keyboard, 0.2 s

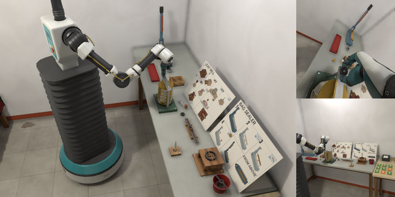R 105 994 1456, 1 100 -1, 6 1 100, 25, tips 16 25 125, 24 65 126, 6 66 125, -10 40 66, -22 39 59. Base. Camera 1215, 0 65 76, 100 0 0

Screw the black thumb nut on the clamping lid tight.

> a1 e22 x15 thumb 0 0 -1 index 0 1 -1 middle 0 2 -1
